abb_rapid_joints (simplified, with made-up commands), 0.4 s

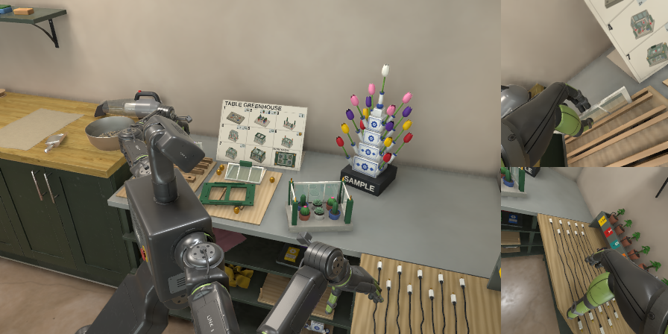R joints 90 105 -62 127 -88 78 -156, 332 -417 255, 0 0 -100, 100 0 0, 96, tips 15 -12 123, 21 106 124, 4 106 125, -13 107 122, -28 104 102. L joints 113 95 -113 52 87 -51 3, 317 817 109, 0 0 -100, -70 -71 0, 17, tips 15 -31 124, 23 -63 126, 6 -63 125, -10 -40 66, -22 -39 59. Torso joints 367. Base. Camera -181 -924 1065, 38 76 -53, 89 -45 -1
T_ROB_R: MoveAbsJ [89.6,104.8,-61.8,126.5,-87.6,78.2,-156.2], v10, fine, tool0;
T_ROB_R: g_MoveTo 96.0;
T_ROB_R: Set_thumb [15.0,-12.1,123.1];
T_ROB_R: Set_index [21.1,105.7,124.2];
T_ROB_R: Set_middle [4.0,106.3,125.3];
T_ROB_R: Set_ring [-12.5,106.7,121.6];
T_ROB_R: Set_little [-28.1,104.4,102.2];
T_ROB_L: MoveAbsJ [112.8,95.3,-113.3,51.7,87.0,-51.1,3.1], v10, fine, tool0;
T_ROB_L: g_MoveTo 17.0;
T_ROB_L: Set_thumb [15.0,-30.7,124.2];
T_ROB_L: Set_index [23.3,-62.9,125.5];
T_ROB_L: Set_middle [6.4,-62.5,125.4];
T_ROB_L: Set_ring [-9.7,-40.1,65.7];
T_ROB_L: Set_little [-21.7,-39.4,59.3];
Set_torso [367.1];
Set_base [0.0,0.0,0.0];

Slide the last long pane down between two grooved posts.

T_ROB_R: Set_thumb [14.9,-12.0,123.1];
T_ROB_L: MoveAbsJ [112.6,95.4,-113.4,52.2,86.9,-50.8,3.7], v10, fine, tool0;
T_ROB_L: g_MoveTo 17.4;
T_ROB_L: Set_thumb [15.0,-30.5,124.2];
T_ROB_L: Set_index [23.3,-63.3,125.6];
T_ROB_L: Set_middle [6.3,-62.4,124.5];
T_ROB_L: Set_ring [-9.7,-40.0,65.7];
T_ROB_L: Set_little [-21.5,-39.4,59.4];
